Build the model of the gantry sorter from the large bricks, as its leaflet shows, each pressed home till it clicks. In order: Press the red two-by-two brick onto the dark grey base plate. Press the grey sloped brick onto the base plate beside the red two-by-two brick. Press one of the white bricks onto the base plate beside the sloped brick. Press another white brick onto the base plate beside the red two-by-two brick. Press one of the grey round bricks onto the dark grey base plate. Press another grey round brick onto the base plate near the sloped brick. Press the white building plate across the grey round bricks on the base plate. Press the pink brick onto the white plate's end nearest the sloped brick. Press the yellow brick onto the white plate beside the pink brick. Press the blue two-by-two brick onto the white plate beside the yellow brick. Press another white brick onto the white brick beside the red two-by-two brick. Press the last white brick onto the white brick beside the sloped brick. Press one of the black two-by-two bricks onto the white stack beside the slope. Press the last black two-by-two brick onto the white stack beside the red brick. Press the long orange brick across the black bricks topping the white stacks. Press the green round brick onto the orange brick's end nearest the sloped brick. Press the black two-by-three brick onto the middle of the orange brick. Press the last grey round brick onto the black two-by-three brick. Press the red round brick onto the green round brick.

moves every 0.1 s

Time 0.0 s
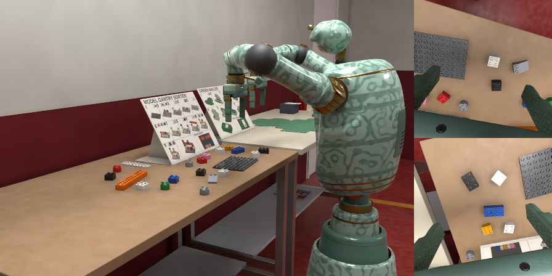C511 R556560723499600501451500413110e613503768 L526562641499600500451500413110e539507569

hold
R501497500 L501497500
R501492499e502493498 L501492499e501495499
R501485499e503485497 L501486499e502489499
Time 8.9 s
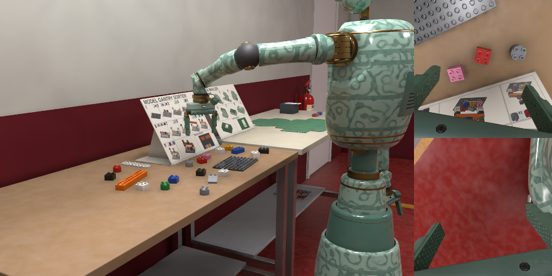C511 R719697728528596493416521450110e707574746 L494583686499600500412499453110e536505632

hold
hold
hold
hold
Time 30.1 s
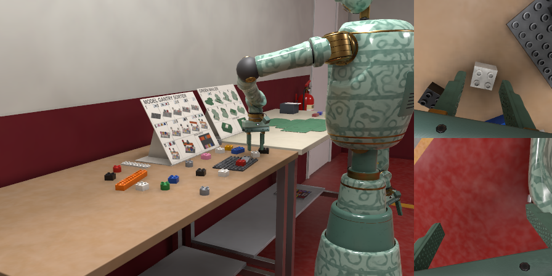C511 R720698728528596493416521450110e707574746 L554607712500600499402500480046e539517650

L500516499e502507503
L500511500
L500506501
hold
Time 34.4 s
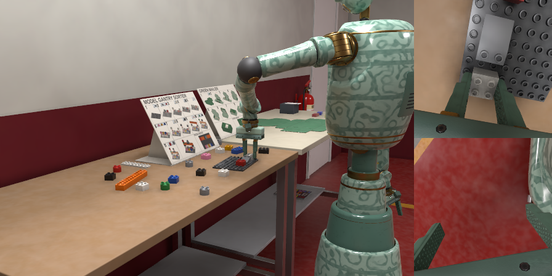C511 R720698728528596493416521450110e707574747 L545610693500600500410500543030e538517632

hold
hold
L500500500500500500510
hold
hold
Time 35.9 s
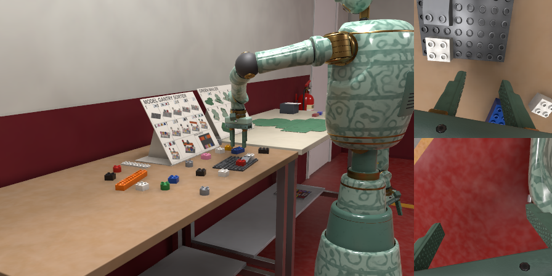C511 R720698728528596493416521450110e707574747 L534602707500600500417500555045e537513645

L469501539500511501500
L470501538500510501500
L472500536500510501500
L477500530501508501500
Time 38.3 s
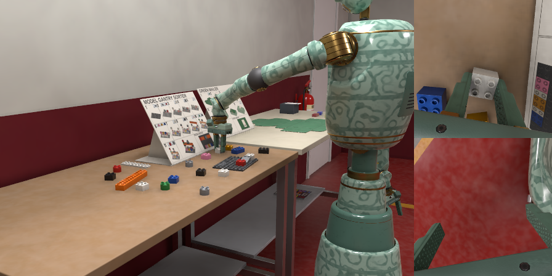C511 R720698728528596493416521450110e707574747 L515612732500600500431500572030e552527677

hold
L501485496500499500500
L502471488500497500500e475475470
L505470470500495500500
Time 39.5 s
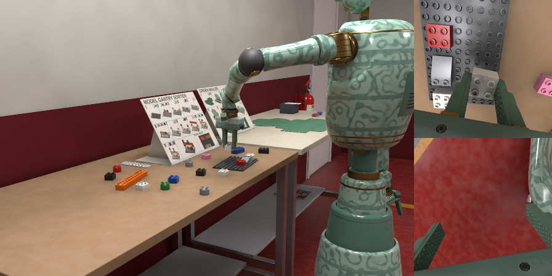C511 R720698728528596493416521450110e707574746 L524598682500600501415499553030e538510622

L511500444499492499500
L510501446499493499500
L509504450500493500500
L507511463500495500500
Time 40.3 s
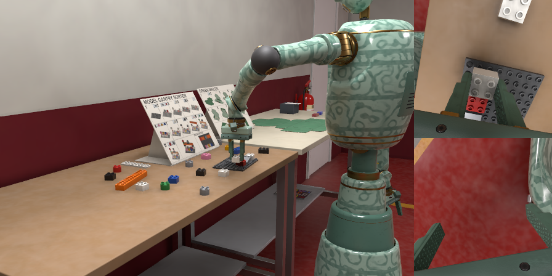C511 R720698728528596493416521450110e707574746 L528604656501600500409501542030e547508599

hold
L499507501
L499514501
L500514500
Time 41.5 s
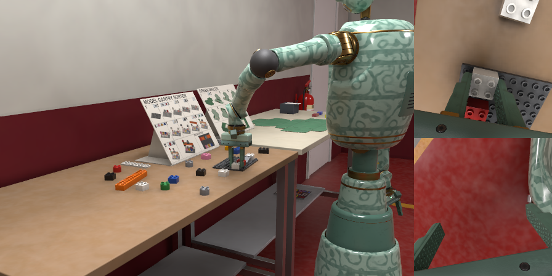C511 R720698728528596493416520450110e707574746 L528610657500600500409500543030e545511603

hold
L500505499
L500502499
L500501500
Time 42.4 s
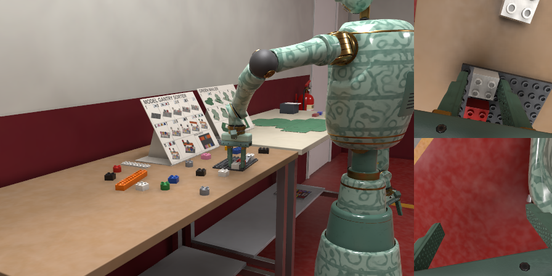C511 R720698728528596493416521450110e707574746 L528611657500600500410500543040e545511602

hold
hold
hold
L499485496500500500504
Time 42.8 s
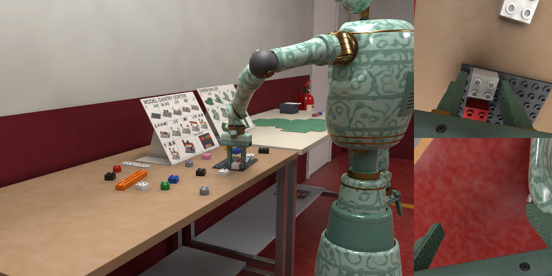C511 R720698728528596493416521450110e707574746 L528610656500600500410500543046e545511602

L497472490500499500500
L490476474500498500500
L483488458500496500500
L479496449500496499500
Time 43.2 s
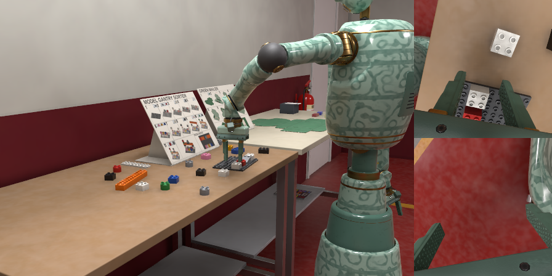C511 R720698728528596493416521450110e707574746 L522602643500600500408500539046e551506593

L478499448500496499500
L478499449500495500500
L479499450500495501500
L479500449500496501500
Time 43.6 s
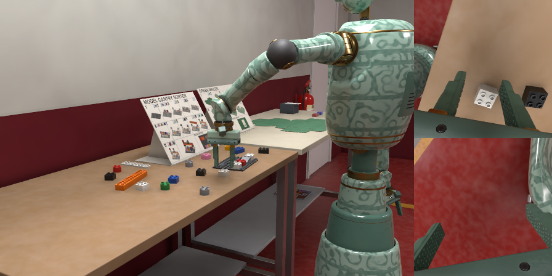C511 R720698728528596493416521450110e707574746 L513602621500600500406500533046e557503585

L479500448500496500500
L479500449499496500500
L479500449499495500500
L479500451500495501500
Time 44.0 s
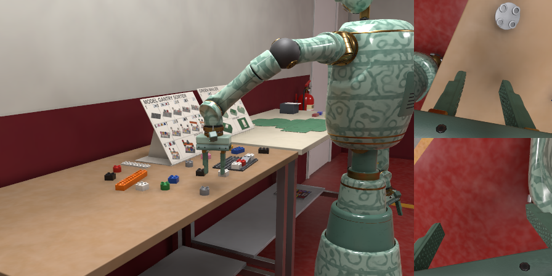C511 R720698728528596493416521450110e707574746 L503602599501600500404501526046e559503583

L481500453500496501500
L484500461
L488499471499498500500
L493499484
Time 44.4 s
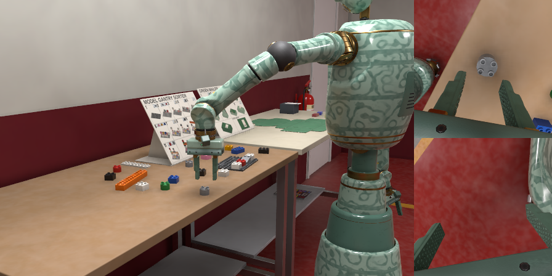C511 R720698728528596493416521450110e707574746 L497602584500600500403500523046e556505585

hold
hold
hold
L498506498
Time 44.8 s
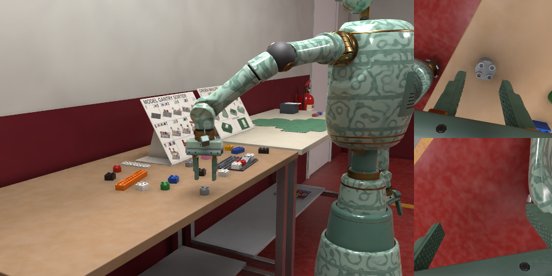C511 R720698728528596493416521450110e707574746 L497602584500600500403500523046e556505586

L497513496
L498517497
L500518498
L500515499
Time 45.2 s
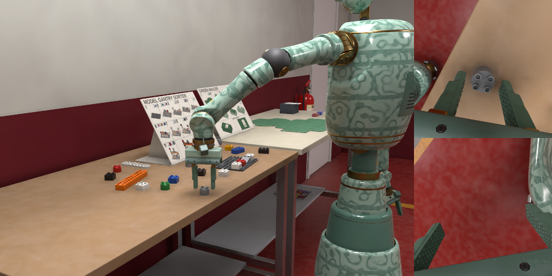C511 R720698728528596493416521450110e707574746 L496610583500600500403500523046e553510590

L500512500
hold
hold
hold
L501500500500500500472
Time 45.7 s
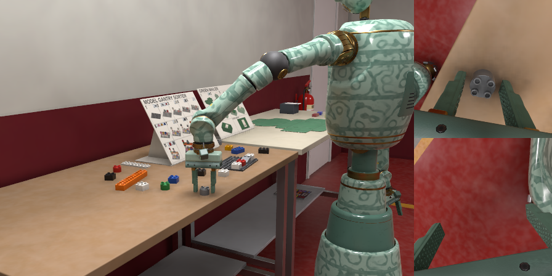C511 R720698728528596493416521450110e707574746 L496612583500600500403500523046e552512592

hold
hold
hold
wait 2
L501486503500504500500
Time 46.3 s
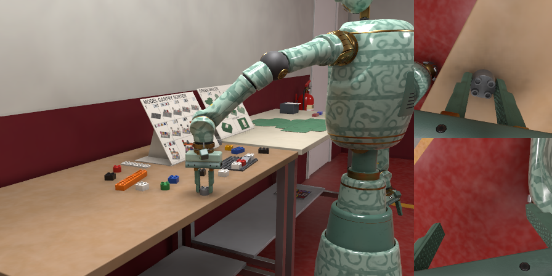C511 R720698728528596493416521450110e707574746 L496612583500600500403500523030e552512592

L502474509500510500500
L504472522501517500500
L507478536501523500500
L508486546500526500500
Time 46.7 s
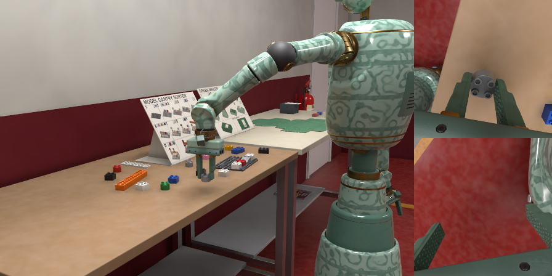C511 R720698728528596493416521450110e707574746 L498602591500600500411500545030e557504585

L509491550500527500500
L509494552500528499500
L510497552501528499500
L510499552501528499500
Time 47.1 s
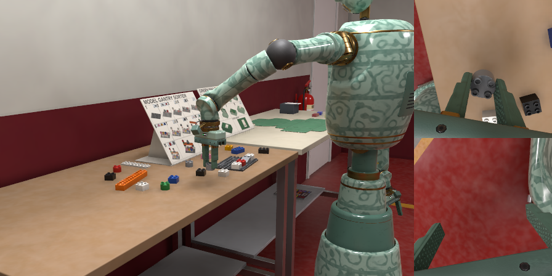C511 R720698728528596493416521450110e707574746 L502599613500600500436500577030e556504586

L509499552500527500500
L509500551500527500500
L510500551501528500500
L510500551501528500500e485504521
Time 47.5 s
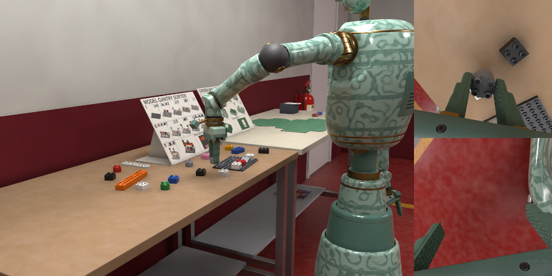C511 R720698728528596493416521450110e707574746 L506599635500600500473500596030e551506592

L509500552500527500500
L509499551500527500500
L510500550500527500500
L509501548501526500500
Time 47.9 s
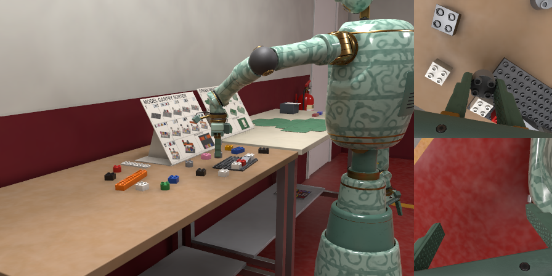C511 R720698728528596493416521450110e707574746 L510599658500600500514500599030e545509604

L508504544501524500500
L506511532500518500500
L504515518500512500500
L502511507
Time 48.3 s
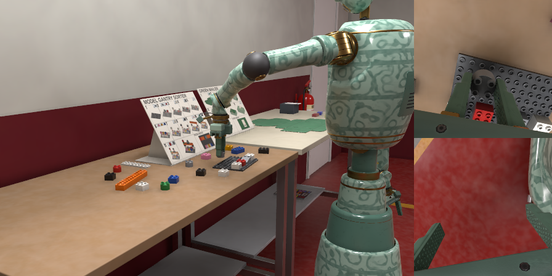C511 R720698728528596493416521450110e707574746 L513603672500600500541500591030e541513614

hold
L500500500500500500500
hold
hold
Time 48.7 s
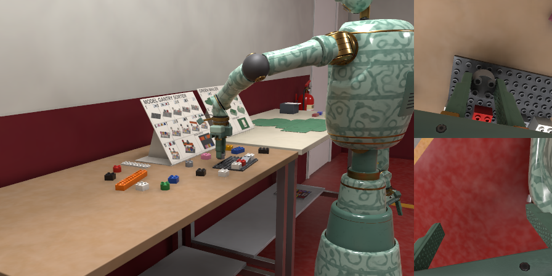C511 R720698728528596493416521450110e707574746 L513604672500600500542500591030e541514615

L500506500
L500511500
L500511500
L500508500
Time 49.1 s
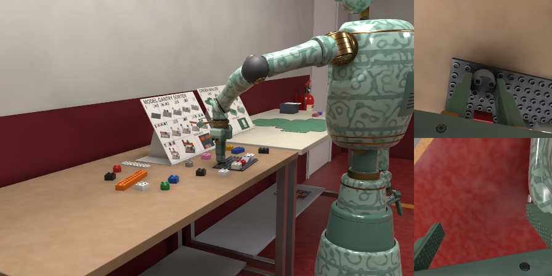C511 R720698728528596493416521450110e707574746 L513608673500600500542500591030e541516616

L501506500
L501505499
L500505499
L500507499
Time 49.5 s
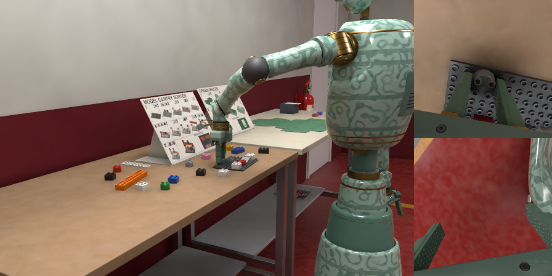C511 R720698728528596493416521450110e707573746 L513609673500600500542500591030e541517617

L500509499
L500509499
L500509499
hold
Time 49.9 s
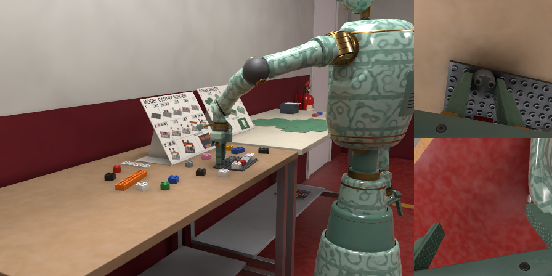C511 R720698728528596493416520450110e707574746 L513610673500600500542500591030e541517617

L500505499
L500502499
L500501499
hold
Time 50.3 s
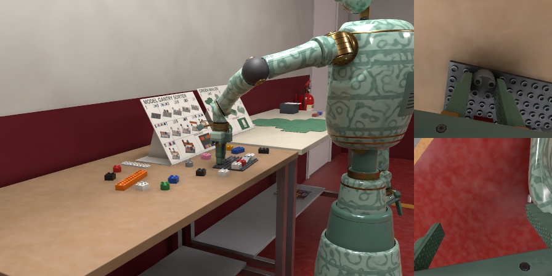C511 R720698728528596493416521450110e707574746 L513610673500600500542500591030e541517617

hold
L500501499499500500510
hold
hold
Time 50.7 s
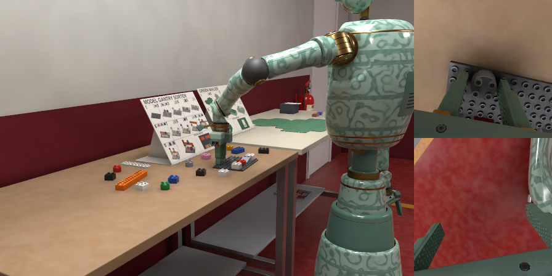C511 R720698728528596493416521450110e707574746 L513611672500600499542501591040e541517617

hold
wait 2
L500487501500500500503
L503474502e499485492
L512469508
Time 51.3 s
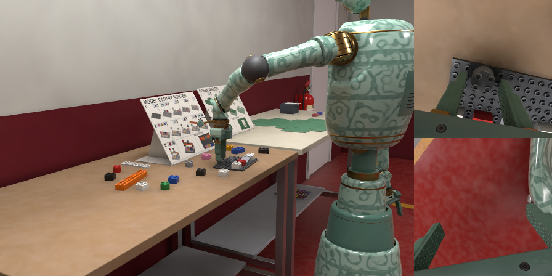C511 R719698728528596493416521450110e707574746 L514605673500600500542501591043e541514616

L522472515
L527476519
L527480518
L523484515
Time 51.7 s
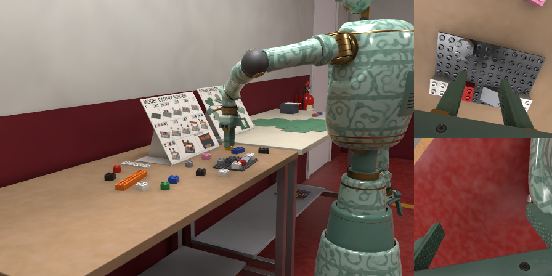C511 R720698728528596493416521450110e707574746 L524594680499600500542501591043e540510615

L518488512
L510493507
hold
hold
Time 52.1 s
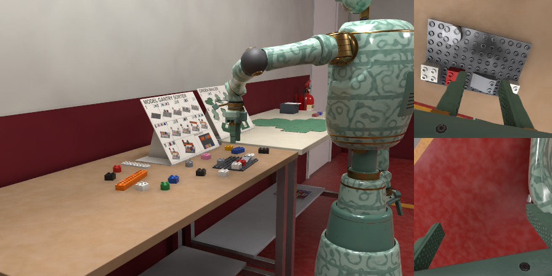C511 R720698728528596493416521450110e707574746 L529591683500600499542501591043e540509616

L500500500
B500500499
B502503492
B504508480
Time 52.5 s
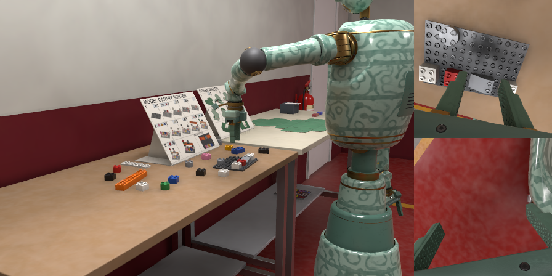C511 R720698727527596492415520451110e707574746 L528591685500600499544501590043e538509617

B507513466
B510518452
B513522441
B515524433
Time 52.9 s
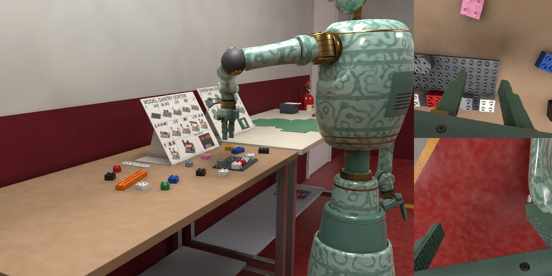C511 R717698715526596488409521464110e708574737 L522591702500600500557501582043e524509632

B516526428
B517527426
B516526428
B515525433
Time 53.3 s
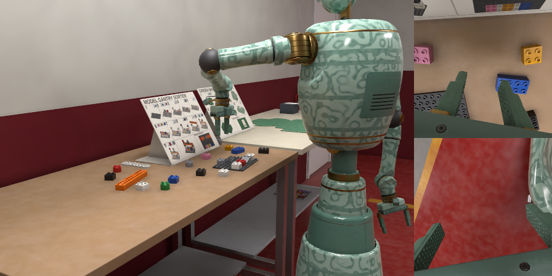C511 R711697698523596483403521485110e707574722 L517591729500600499573501568043e504509660

B513522441
B511518451
B508513465
B504508480
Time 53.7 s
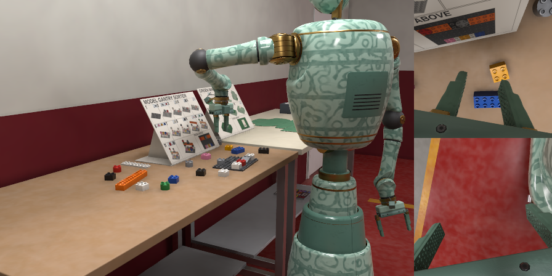C511 R706698690521596480402521498110e704574712 L518591745500600499582501558043e495509681

hold
hold
hold
hold
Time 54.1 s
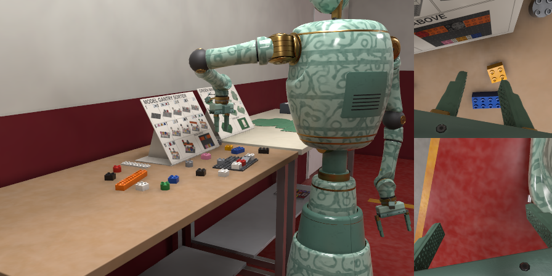C511 R706698689521596480402521498110e704574711 L518591745499600500582501557043e494509682

L504497506500491500503
L509495511500482500500
L514495516500477500500
L516497519500474500500
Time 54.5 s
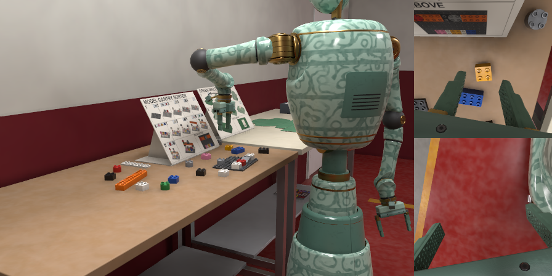C511 R706698689521596480402521498110e704574711 L521590749500600500567500574046e495509687

L516499521500471500500
L515500522500470501500
L511500524500469501500
L506500526500469500500
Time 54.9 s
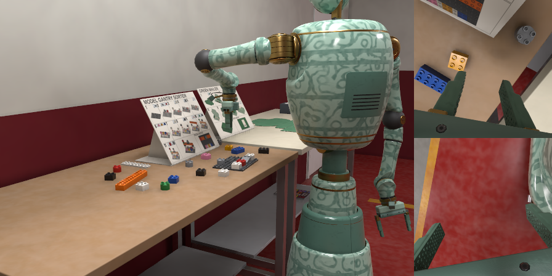C511 R706698689521596480402521498110e704574711 L528589760500600499523501597046e499510697

L498500526501470500500
L491499524501470500500
L485500522501470500500e508497515
L482502520500470500500
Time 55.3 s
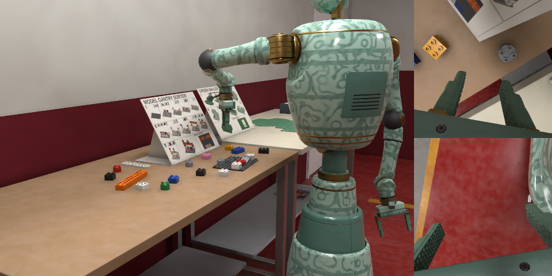C511 R706698689521596480402521498110e704574711 L523590771501600500478501597046e504509705

L482507518500470501500
L483512516501470501500
L487517512501471501500
L492521507500473501500
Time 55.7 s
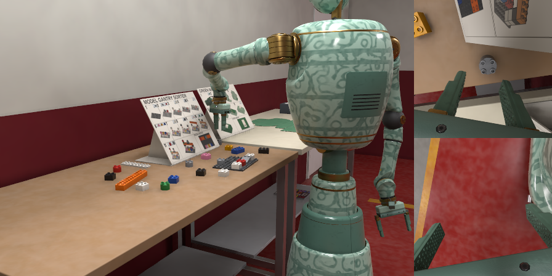C511 R706698689521596480402521498110e704574711 L518594777501600500442500581046e508512710

L496521504500476501500
L498518502501480500500
L499510500501488500500
hold
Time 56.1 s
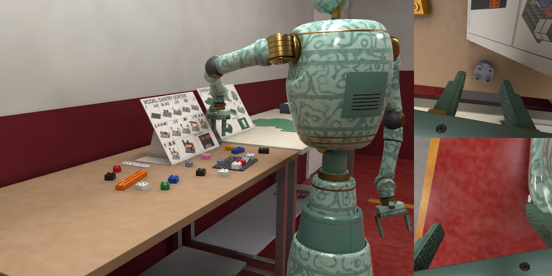C511 R706698689521596480402521498110e704574711 L516602778500600500420500561046e510516712

L500500499
hold
L500502500500500500500
L499511500500499500500
L499521500
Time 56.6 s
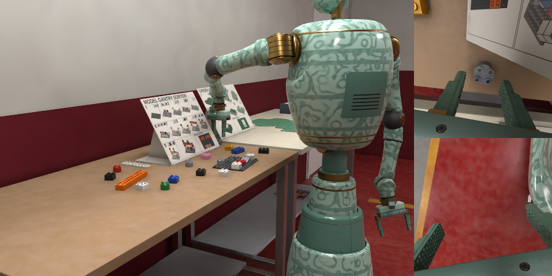C511 R706698689521596480402521498110e704574711 L516604778500600500420500560046e511517713

L500522500500499501500
L500517500
L501509500
hold
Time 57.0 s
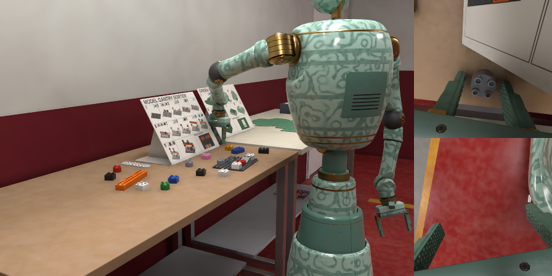C511 R706698689521596480402521498110e704574711 L516611778500600500420500559046e514522714

hold
L500500500500500500472
hold
hold
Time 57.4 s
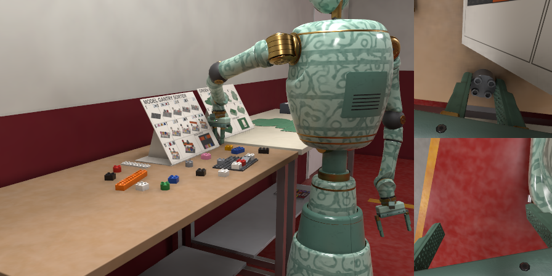C511 R706698689521596480402521498110e704574711 L516612778500600500420500559030e514522714

hold
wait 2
L501486498e493488498
L504474496e487479494
L515471487
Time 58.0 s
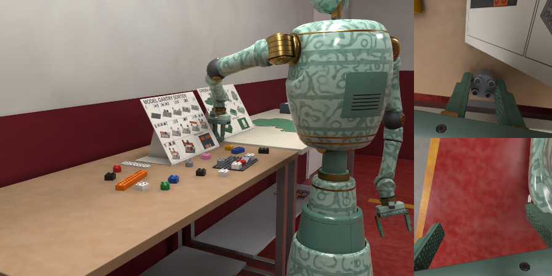C511 R706698689521596480402521498110e704574711 L517606777499600500420499559030e511518713

L526477478
L533486473
L536493471
L535498471
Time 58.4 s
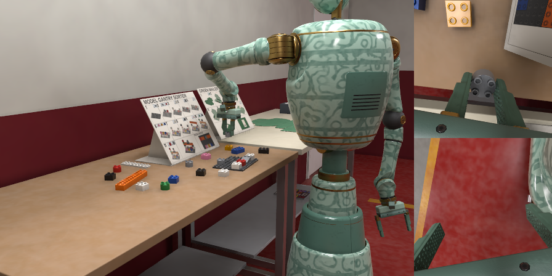C511 R706698689521596480402521498110e704574712 L530600767499600501420499559030e505511707

L532500473
L526503479
L520505484
L511504491
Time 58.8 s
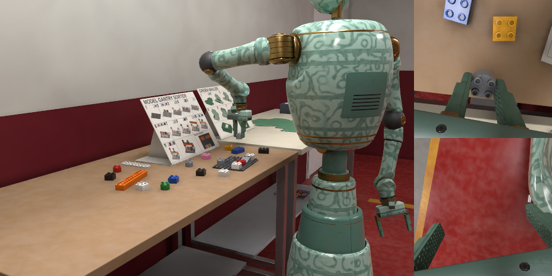C511 R706698689521596480402521498110e704574712 L541601757499600500420499559030e504512705

L504501497
hold
hold
hold
B498503499
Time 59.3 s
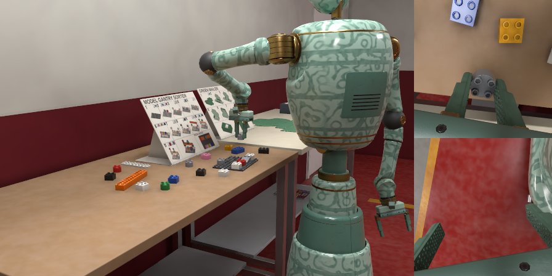C511 R706698689521596480402521498110e704574712 L542601757500600500420500559030e504512705

B495509499
B492515499
B489520500
B486526500
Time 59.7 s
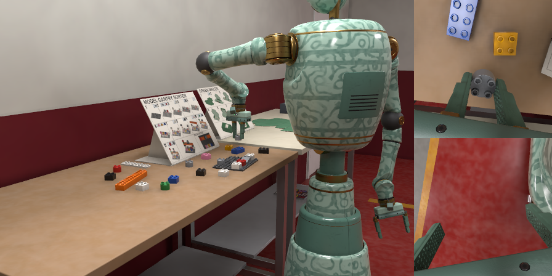C511 R701698684520596480402521498110e700574706 L537601752500600500420500560030e500512700

B484531499
B482534498
B480537499
B478539499
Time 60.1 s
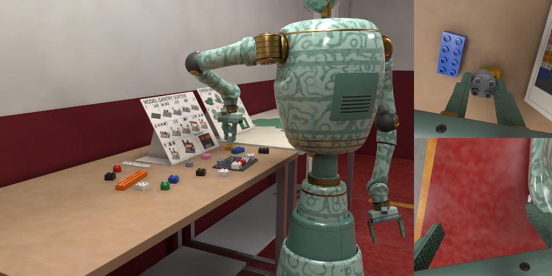C511 R690698672520596480402521499110e689574694 L526601741500600500420500560030e488512689

B478541499
B478541499
B479539499
B480537498
